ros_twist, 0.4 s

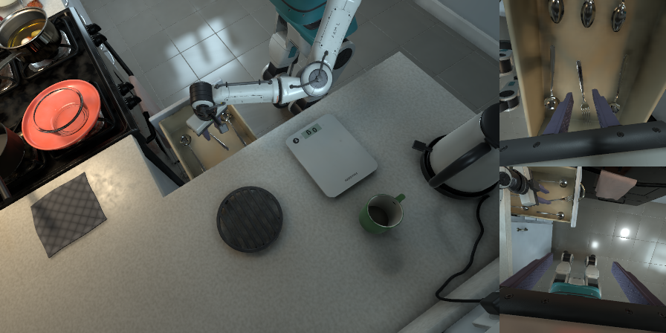R 373 3 447, 0 0 -100, 0 -100 0, 128. L 567 223 69, 5 -20 -98, 96 26 -1, 42. Camera 625 774 921, -10 -39 -92, -84 52 -13

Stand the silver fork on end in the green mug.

right_twist: {linear: {x: 0.000, y: 0.000, z: 0.000}, angular: {x: 0.00, y: 0.00, z: 0.00}}
right_gripper: {position: 0.128}
left_twist: {linear: {x: 0.000, y: 0.000, z: -0.005}, angular: {x: 0.02, y: -0.01, z: 0.00}}
left_gripper: {position: 0.042}
